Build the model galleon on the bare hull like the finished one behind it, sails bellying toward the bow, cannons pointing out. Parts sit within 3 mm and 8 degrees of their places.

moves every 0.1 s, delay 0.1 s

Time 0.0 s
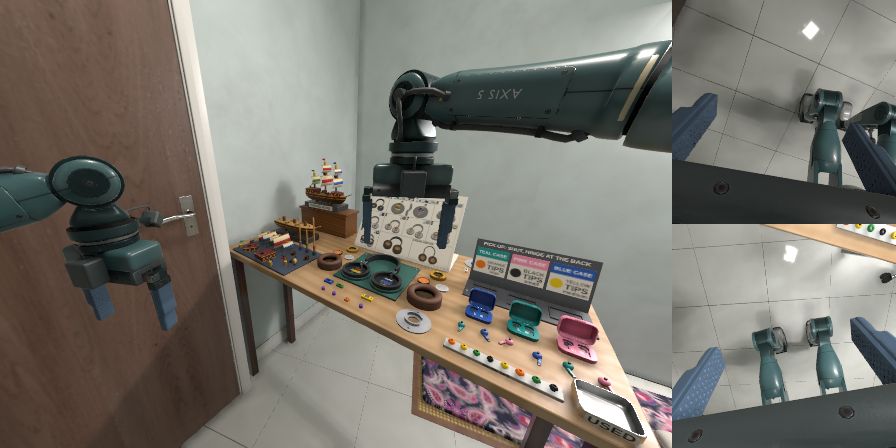C518 R532538340500600501598500481110e573497280 L425565325500600500598500482110e377530271 E510518

hold
R500499500 L500499500
R500495500e500495500 L500495500e500495500
R500489500e500489500 L500489500e500489500
R500485500e500484500 L500485500e500484500
R500481500e500481500 L500481500e500481500
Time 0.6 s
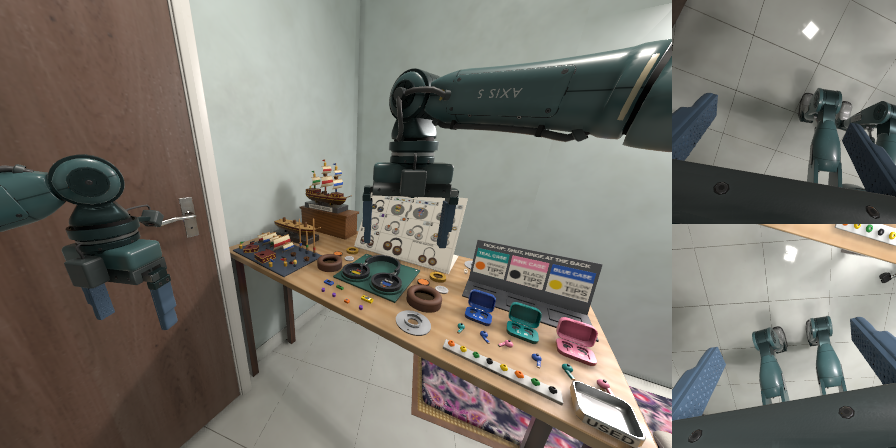C518 R532537340500600501598500481110e573497279 L425564325500600500598500482110e377530271 E510518

R500478500e499480500 L500478500e500479500
R500475500e498480500 L500475500e501478501
R500477500e499480500 L500477500e500479501
R500479500e500480500 L500479500e500480500
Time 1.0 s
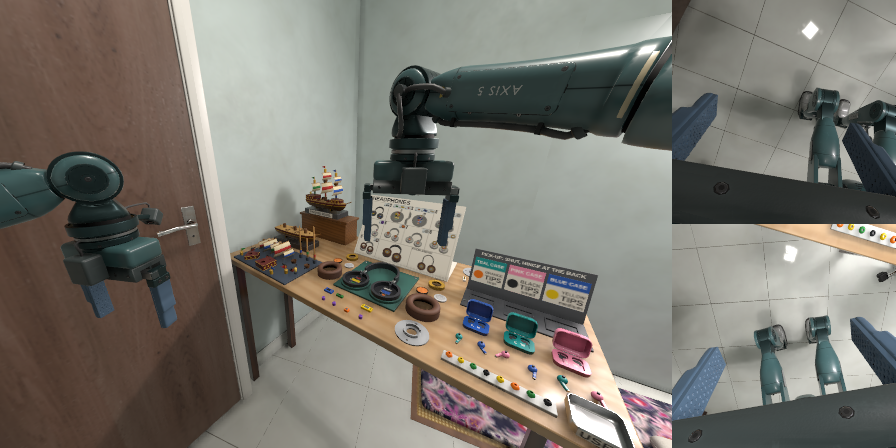C518 R532536340500600501598500481110e573497279 L425563325500600500598500482110e377530271 E510518

R500480500e500480500 L500480500e500480500
R500481500e500480500 L500481500e500480500
R500481500e500480500 L500481500e500481500
R500481500e500480500 L500481500e500481500
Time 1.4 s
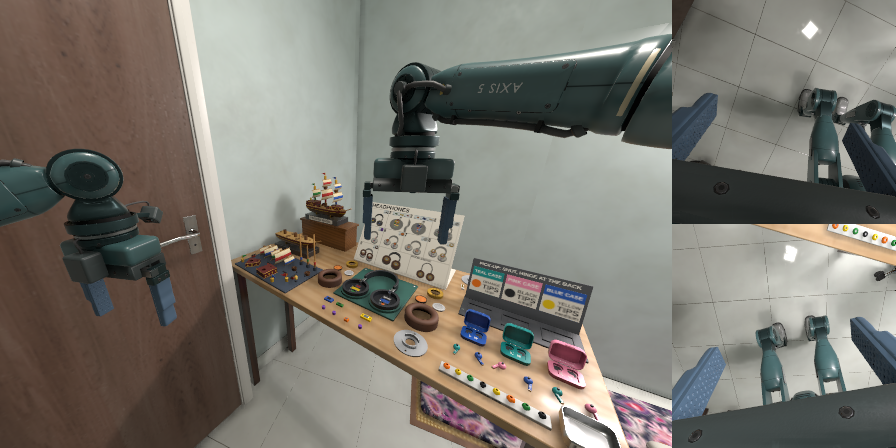C518 R532536340500600501598500482110e573497279 L425563325500600500598500482110e377530271 E510518

R500480500e500480500 L500480500e500480500
R500481500e500480500 L500481500e500480500
R500480500e500480500 L500480500e500480500
R500481500e500480500 L500481500e500480500
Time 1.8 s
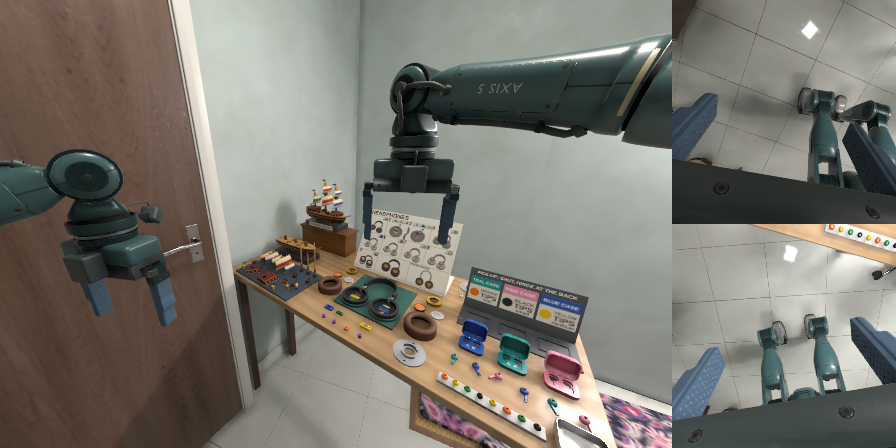C518 R532536340500600501598500481110e573497279 L425563325500600500598500482110e377530271 E510518

R500480500e500481500 L500481500e500481500
R500482500e500481500 L500482500e500482500
R500481500e500481500 L500481500e500481500
R499481500e500481500 L500481500e500481500
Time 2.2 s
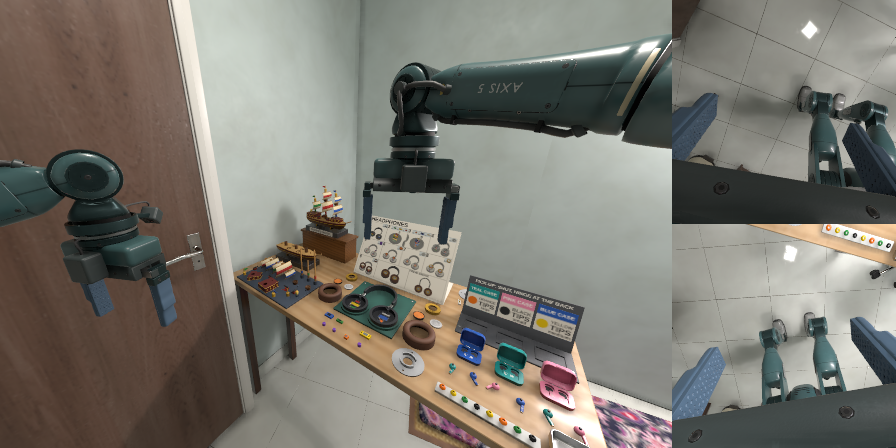C518 R532536340500600501598500481110e573497279 L425563325500600500598500482110e377530271 E510518

R500480500e500480500 L500480500e500480500
R500481500e501480500 L500480500e500480500
R500480500e501480500 L500480500e500480500
R500480500e500480500 L500480500e500480500
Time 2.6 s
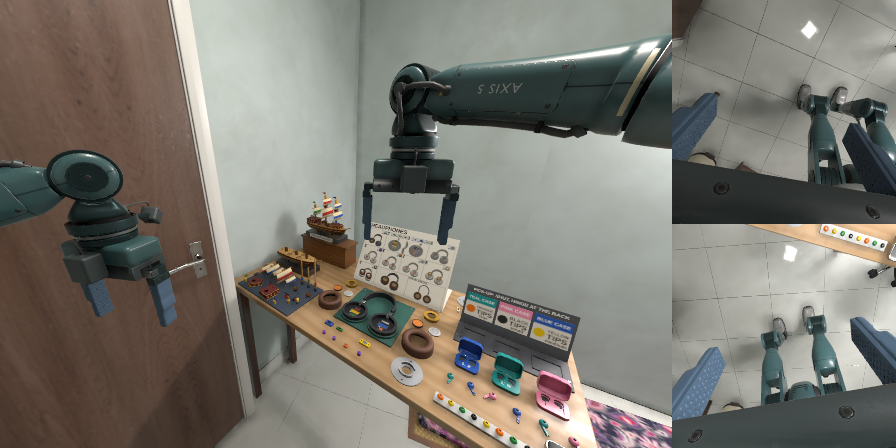C518 R532536340500600501598500482110e573497279 L425563325500600500598500482110e377530271 E510518

R500482500e501480500 L500482500e500481499
R500486500e502481500 L500486500e499482499
R500491500e502486500 L500491500e499488499
R500496500 L500496500
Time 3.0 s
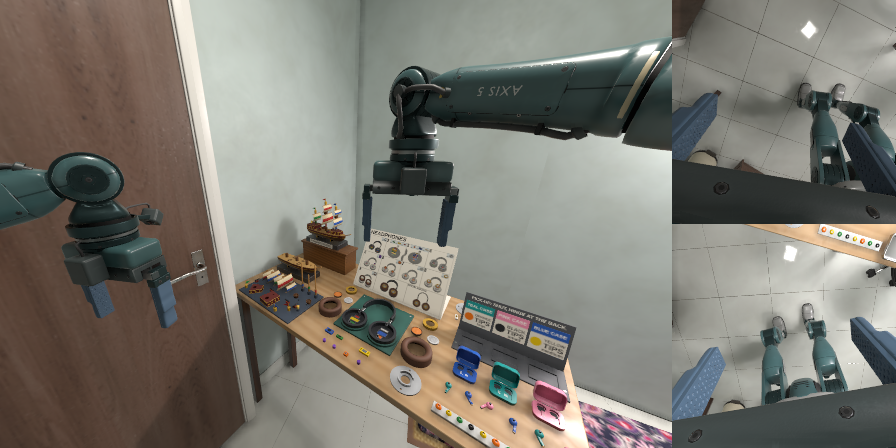C518 R532537340500600501598500482110e573497280 L425564325500600500598500482110e377530271 E510518

L500499500
hold
hold
hold
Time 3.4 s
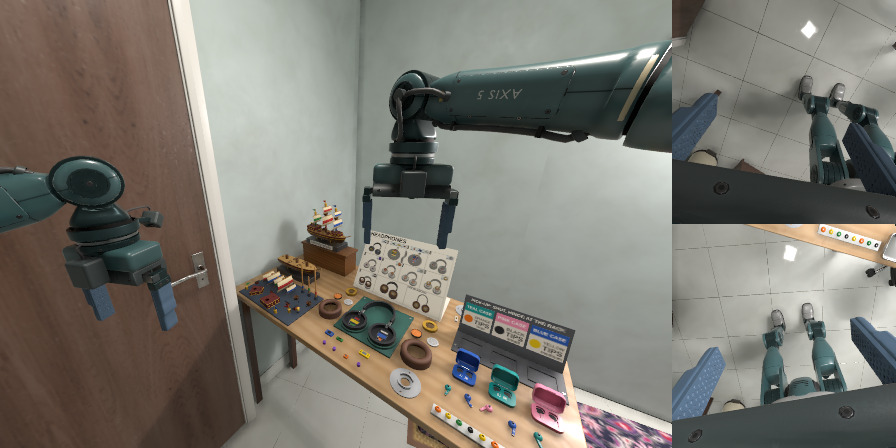C518 R532538340500600500598500481110e573497279 L425565325500600500598500482110e377530271 E510518

R506503494500503500500 L498509499
R513507487499506500500 L496521498e495518498
R522512478498510500500 L494535497e493528496
R529517471497514501500 L492546496e491531490
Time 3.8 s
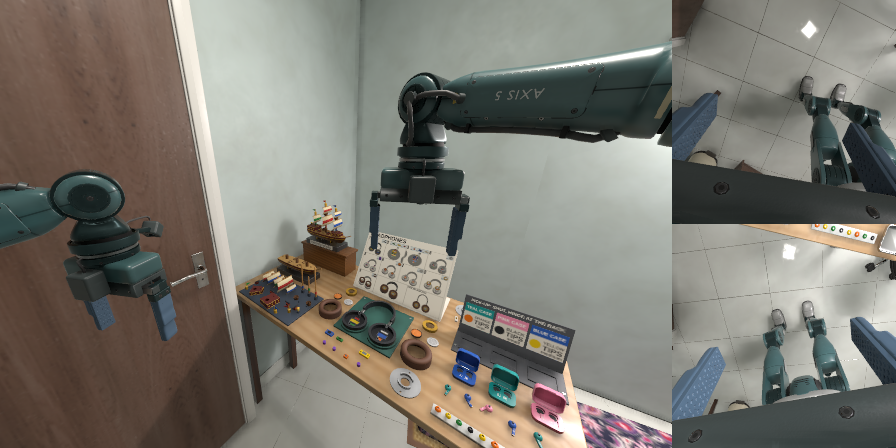C518 R535540336500600500597500475110e577496277 L424571324500600500598500482110e376534270 E510518

R533519467497515501500 L490551494e492530487
R534519466497516501500 L490551491
R533519467497516501500 L490550487
R532519468497515501500 L489548483500500501500e494522477
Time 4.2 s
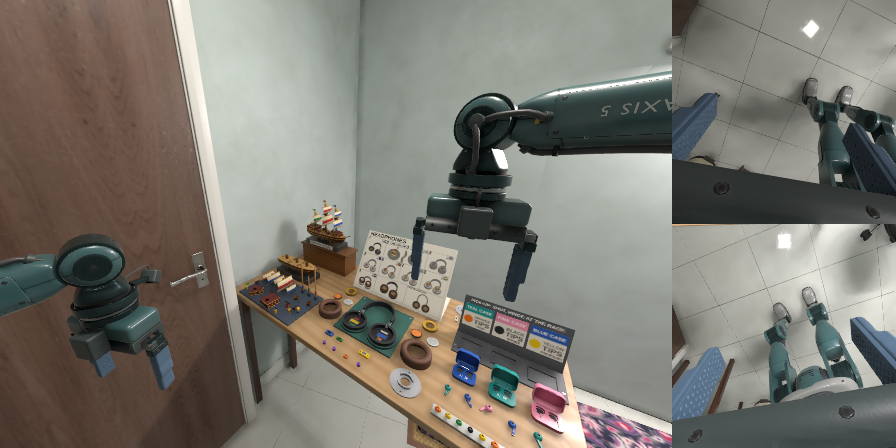C518 R550549322497600496588501453110e595495266 L420594321500600500598500482110e372547265 E510518

R532519467497515501500e539513473 L488546477e495520470
R533519466498516501500e540520472 L488542471e496518464
R533519467498515501500e539526472 L489537466e498515460
R532518468497515502500e537529471 L489534463e501514456
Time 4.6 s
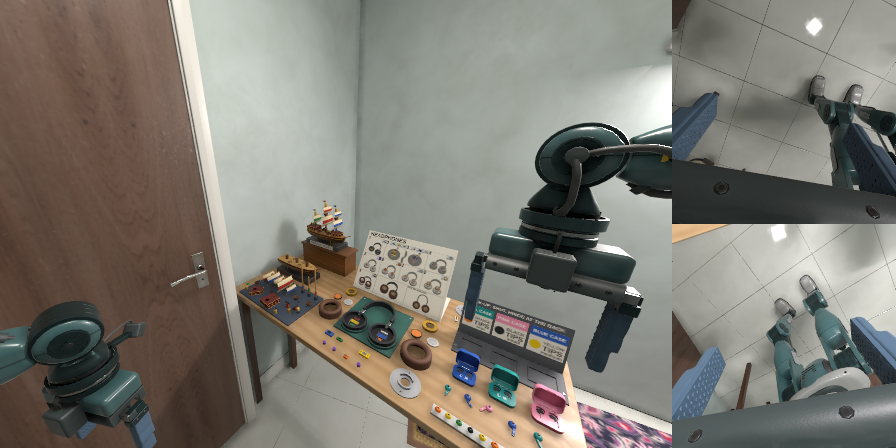C518 R564558307494600494574501433110e612501254 L415614310500600500598500482110e370557252 E510518

R532519468497515502500e535535469 L489532460e505514451
R532519467498516501500e532538465 L489531457e508512448
R532519467498515501500e528542463 L489530456e513507447
R532519468498515502500e524547462 L489529456499500500500e515502450
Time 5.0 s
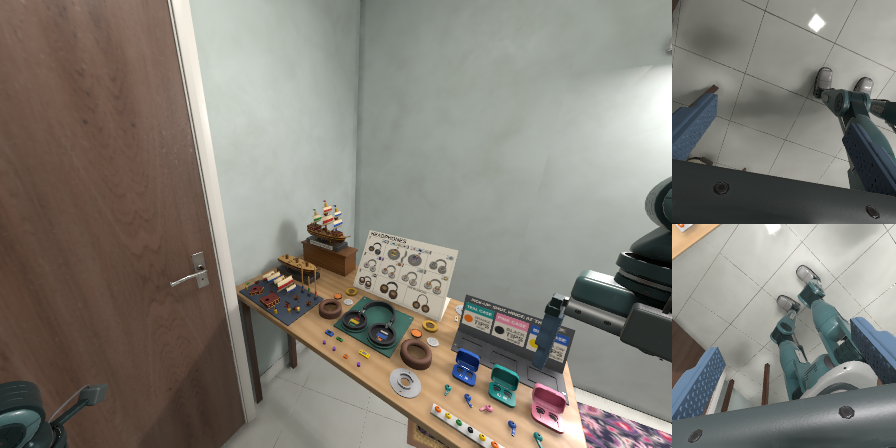C518 R578566293489599493556500417110e628516239 L410628292500600500598500482110e372563230 E510518

R532519468498515502500e519549459 L489529456e517496454
R530518470498514502500 L489529458e513480464
R524514477499511501500 L488530457500501501500e508467477
R516509485499507501500 L489527460e503463489
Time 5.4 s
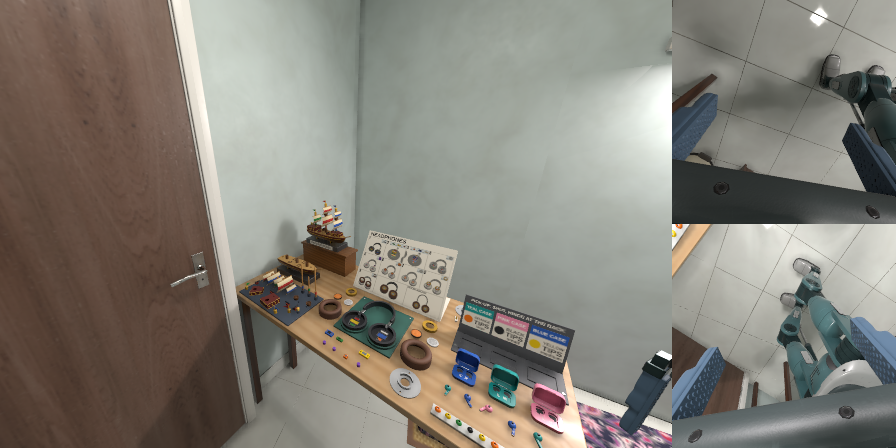C518 R592575279484599494536500407110e636538222 L405641273500600500598500482110e378560210 E510518

R508505493499504500500 L491521469e500471499
L494514479e499481502
L497507489
hold
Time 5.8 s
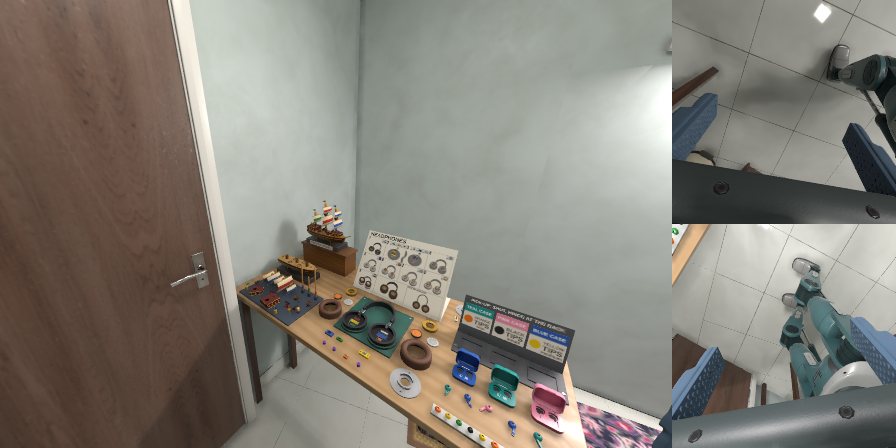C518 R595576276483598494532500405110e637546216 L402650261500600500598500482110e379547207 E510518

R500499500 L500500500
hold
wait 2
B501501501
B506502504
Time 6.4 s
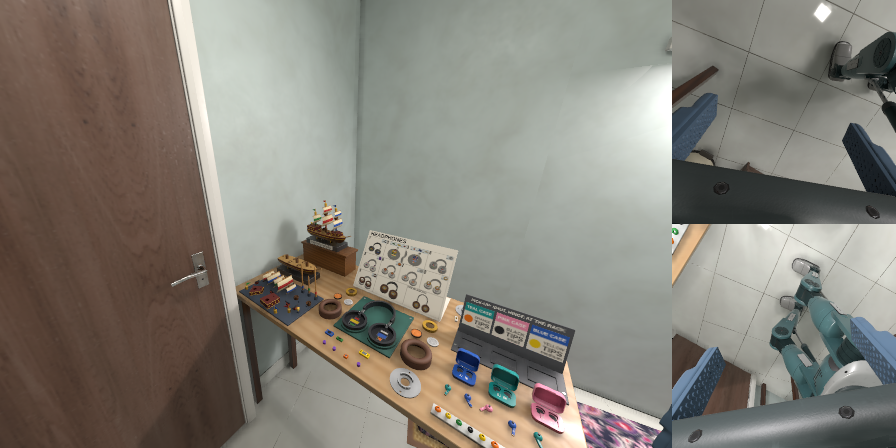C518 R595576276484598494532500405110e637545216 L401650261500600500598500482110e379546207 E510518

B512504508
B518507513
B524509518
B530512522
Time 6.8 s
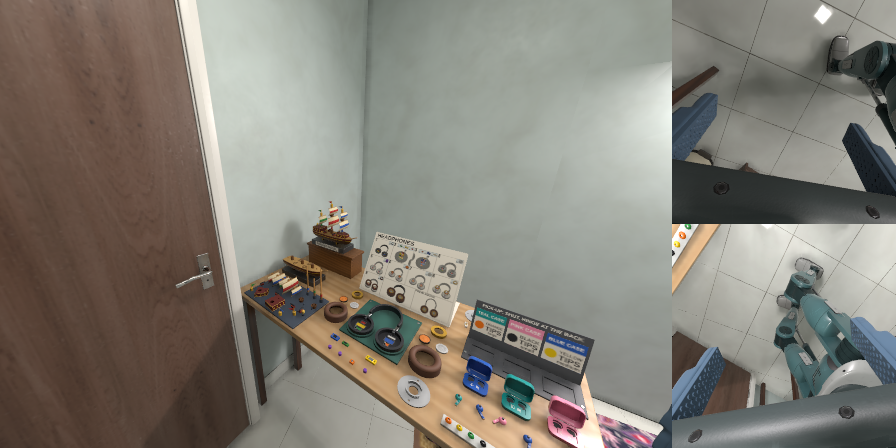C518 R595576276484598494532500405110e637545214 L401650261500600500598500482110e379546207 E510518

B535514526
B540516529
B544518533
B548520536
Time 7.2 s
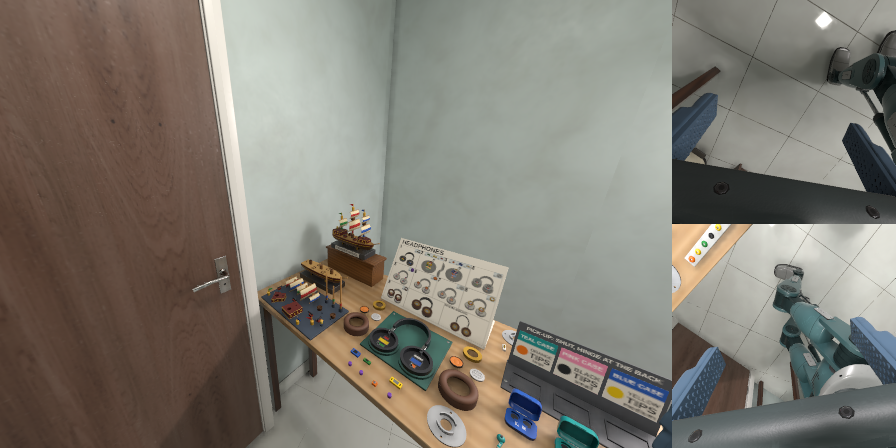C518 R595576276484598494532500405110e637545212 L401650261500600500598500482110e379546206 E510518

B552521539
B555522541
B559525544
B561526545
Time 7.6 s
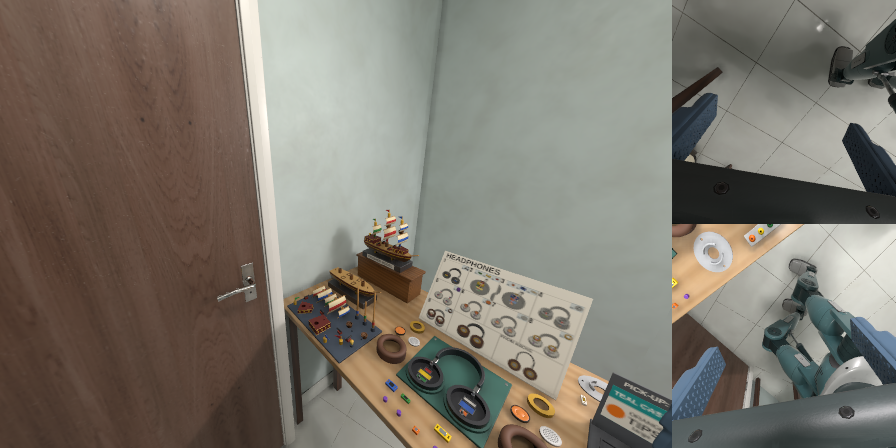C518 R595576276484598494532500405110e637545211 L401650261500600500598500482110e379546206 E510518

B563526547
B564527548
B565527549
B566528550
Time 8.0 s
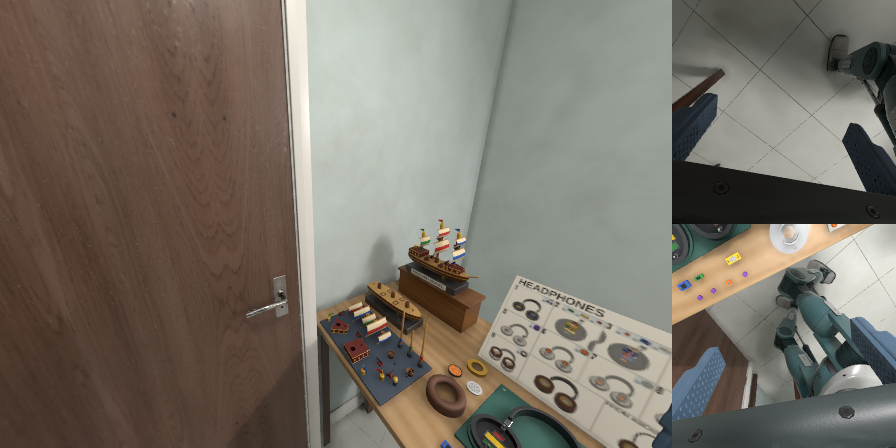C518 R595576276484598494532500405110e637545210 L401650261500600500598500482110e379546206 E510518

B564527548
B565528548
B564527548
B561525546
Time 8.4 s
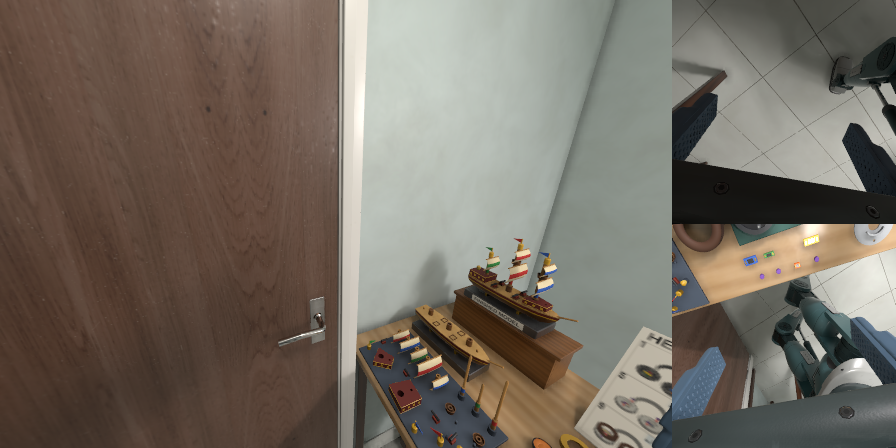C518 R595576276484598494532500405110e637545210 L401650261500600500598500482110e379546206 E510518

B559524544
B556523541
B553522539
B549521537
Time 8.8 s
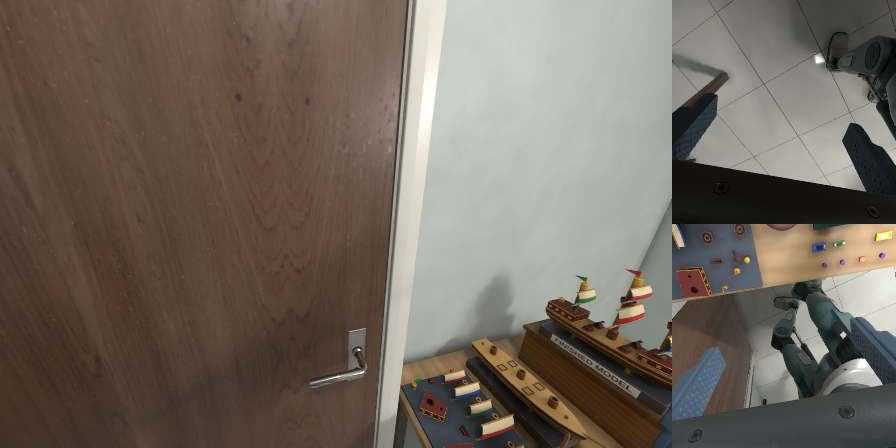C518 R595576276484598494532500405110e637545211 L401650261500600500598500482110e379546206 E510518

B545519534
B540516530
B535513526
B529511522
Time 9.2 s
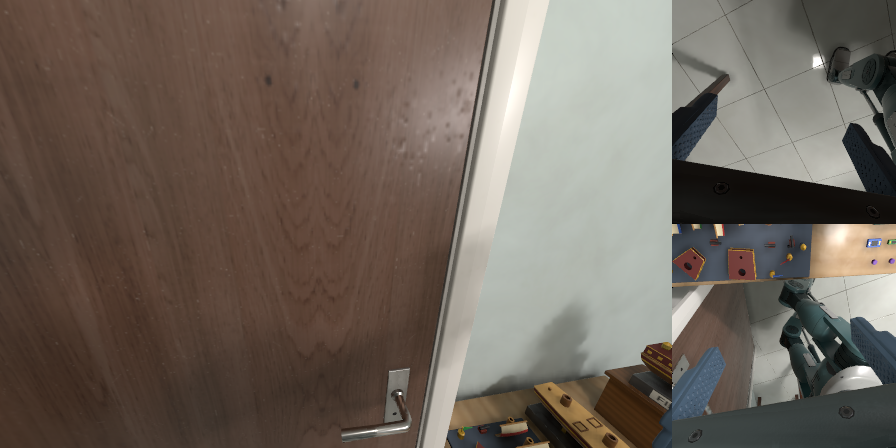C518 R595576276484598494532500405110e637545213 L402650260500600500598500482110e379546206 E510518

B524509518
B519507513
B513505509
B506503505
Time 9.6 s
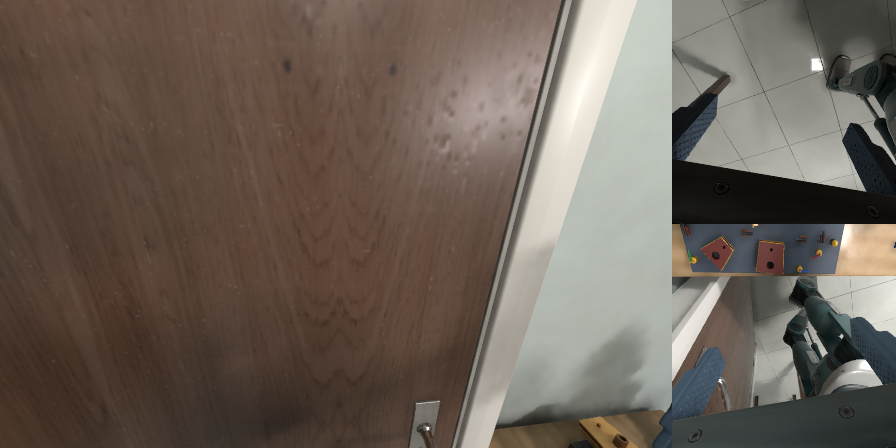C518 R595576276484598494532500405110e637545215 L402650260500600500598500482110e379546207 E510518

hold
hold
hold
hold
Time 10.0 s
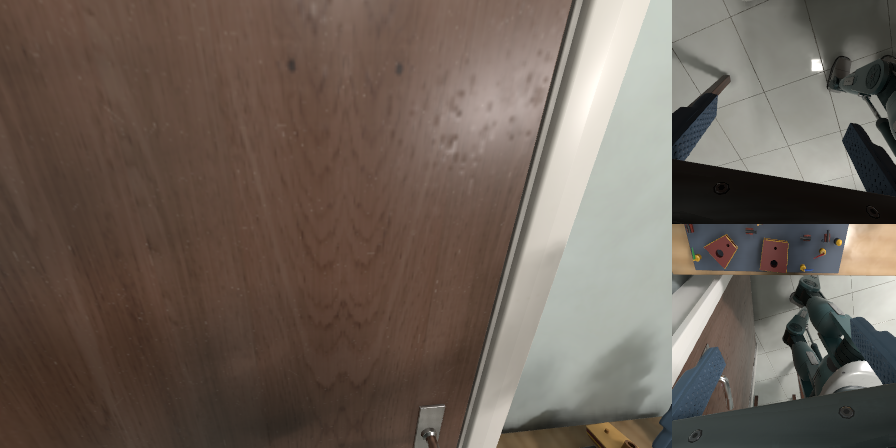C518 R595576276484598494532500405110e637545216 L401650261500600500598500482110e379546207 E510518

hold
hold
E498501
E484506
E456517
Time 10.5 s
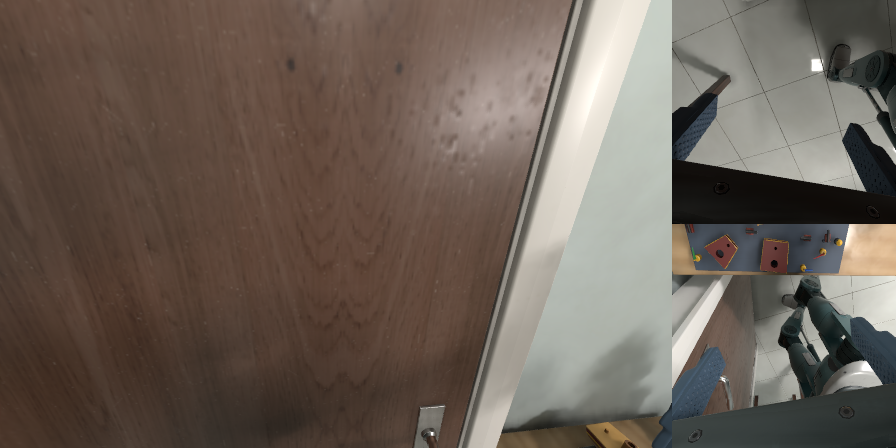C518 R595576276484598494532500405110e637545216 L401650260500600500598500482110e379546207 E510518

E423530
E392542
E372551
E363554
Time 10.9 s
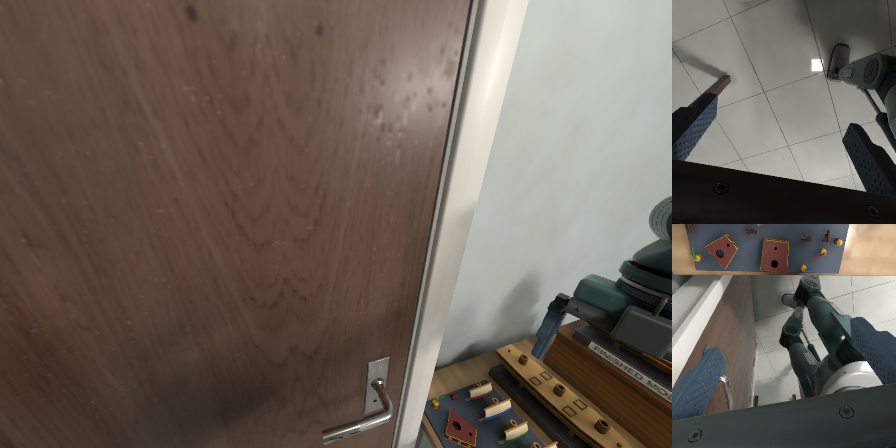C525 R578574300486598490557500418110e635543254 L397647231500600500599500510110e390544174 E494524

E368552
E385545
E415533
E450520
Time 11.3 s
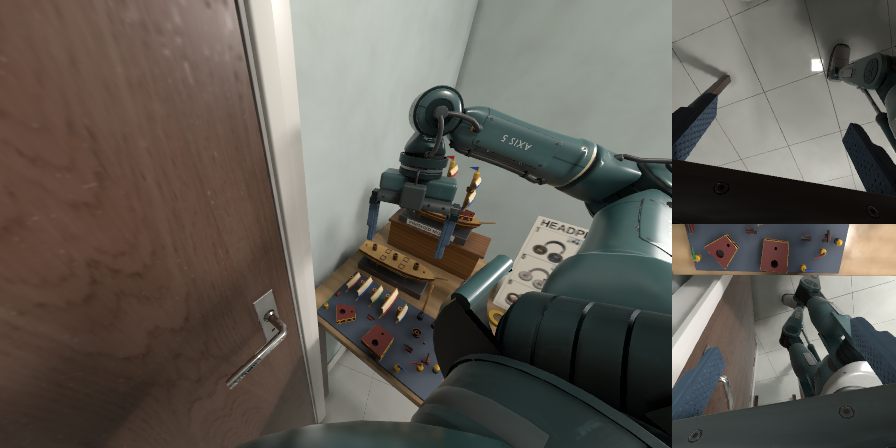C538 R527569331494598484592500462110e600538324 L413643175500600500578500563110e438539123 E461537

hold
hold
hold
hold
